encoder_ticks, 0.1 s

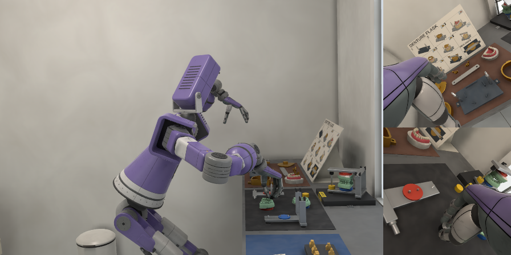R joints 100 58 -80 131 48 -65 49, 460 -116 34, 0 0 -100, 88 48 0, 9, tips 15 34 124, 21 60 126, 3 56 125, -12 52 122. L joints -31 74 113 124 99 -98 19, 319 419 292, 0 0 -100, -100 0 0, 96, tips 15 12 123, 21 -106 124, 4 -106 125, -13 -107 122. Torso joints 338. Base. Camera 344 -1876 558, -11 99 -12, 99 11 -6
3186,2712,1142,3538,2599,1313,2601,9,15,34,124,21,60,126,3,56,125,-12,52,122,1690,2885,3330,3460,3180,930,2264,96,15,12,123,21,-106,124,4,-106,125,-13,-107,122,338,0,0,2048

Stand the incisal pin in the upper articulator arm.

3241,2719,1128,3499,2737,1386,2410,0,16,46,121,20,51,123,4,52,123,-12,53,122,1691,2886,3331,3460,3180,929,2264,96,15,12,123,21,-106,124,4,-106,125,-13,-107,122,338,0,0,2048
